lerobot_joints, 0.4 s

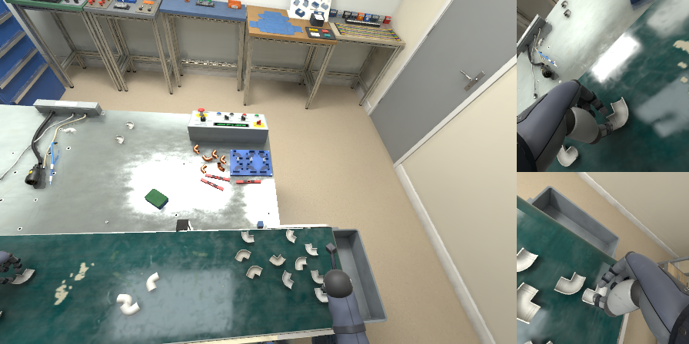R joints 57 58 -51 68 47 -96 96, 553 -554 196, 0 22 -98, -7 -97 -22, 4, tips 15 33 124, 15 61 126, 6 43 74, -9 40 66, -22 39 59. L joints 54 49 -42 58 62 -69 -7, 630 473 164, -22 4 -97, -97 8 22, 6, tips 15 -33 124, 15 -64 126, 7 -44 74, -10 -40 66, -21 -39 59. Torso joints 762. Base. Camera 492 -205 1011, 55 -13 -83, -4 -99 13
{"right_j1.pos": 56.9, "right_j2.pos": 58.0, "right_j3.pos": -51.4, "right_j4.pos": 68.1, "right_j5.pos": 46.7, "right_j6.pos": -96.2, "right_j7.pos": 95.7, "right_grip.pos": 4, "right_thumb_x.pos": 15.0, "right_thumb_y.pos": 33.3, "right_thumb_z.pos": 124.0, "right_index_x.pos": 15.5, "right_index_y.pos": 61.1, "right_index_z.pos": 125.6, "right_middle_x.pos": 6.1, "right_middle_y.pos": 43.3, "right_middle_z.pos": 74.0, "right_ring_x.pos": -9.5, "right_ring_y.pos": 40.0, "right_ring_z.pos": 66.0, "right_little_x.pos": -21.7, "right_little_y.pos": 39.3, "right_little_z.pos": 59.2, "left_j1.pos": 53.5, "left_j2.pos": 48.5, "left_j3.pos": -41.6, "left_j4.pos": 57.9, "left_j5.pos": 61.9, "left_j6.pos": -68.7, "left_j7.pos": -7.1, "left_grip.pos": 6, "left_thumb_x.pos": 15.0, "left_thumb_y.pos": -32.8, "left_thumb_z.pos": 124.3, "left_index_x.pos": 15.3, "left_index_y.pos": -63.8, "left_index_z.pos": 126.2, "left_middle_x.pos": 6.5, "left_middle_y.pos": -43.7, "left_middle_z.pos": 74.0, "left_ring_x.pos": -9.7, "left_ring_y.pos": -40.0, "left_ring_z.pos": 65.9, "left_little_x.pos": -21.4, "left_little_y.pos": -38.9, "left_little_z.pos": 59.5, "t1.pos": 761.7, "forward.pos": 0.0, "left.pos": 0.0, "turn_left.pos": 0.0}

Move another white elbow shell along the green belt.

{"right_j1.pos": 56.9, "right_j2.pos": 57.9, "right_j3.pos": -51.4, "right_j4.pos": 68.1, "right_j5.pos": 46.7, "right_j6.pos": -96.2, "right_j7.pos": 95.7, "right_grip.pos": 4, "right_thumb_x.pos": 14.9, "right_thumb_y.pos": 33.1, "right_thumb_z.pos": 124.0, "right_index_x.pos": 15.3, "right_index_y.pos": 61.0, "right_index_z.pos": 125.6, "right_middle_x.pos": 5.7, "right_middle_y.pos": 43.5, "right_middle_z.pos": 73.6, "right_ring_x.pos": -9.5, "right_ring_y.pos": 40.1, "right_ring_z.pos": 66.2, "right_little_x.pos": -21.5, "right_little_y.pos": 39.2, "right_little_z.pos": 59.2, "left_j1.pos": 52.7, "left_j2.pos": 47.8, "left_j3.pos": -41.6, "left_j4.pos": 56.6, "left_j5.pos": 61.7, "left_j6.pos": -67.1, "left_j7.pos": -7.8, "left_grip.pos": 1, "left_thumb_x.pos": 15.0, "left_thumb_y.pos": -36.3, "left_thumb_z.pos": 124.3, "left_index_x.pos": 15.3, "left_index_y.pos": -58.8, "left_index_z.pos": 126.2, "left_middle_x.pos": 6.5, "left_middle_y.pos": -43.8, "left_middle_z.pos": 73.7, "left_ring_x.pos": -9.8, "left_ring_y.pos": -40.2, "left_ring_z.pos": 65.2, "left_little_x.pos": -21.4, "left_little_y.pos": -39.3, "left_little_z.pos": 59.2, "t1.pos": 761.7, "forward.pos": 0.0, "left.pos": 0.0, "turn_left.pos": 0.0}
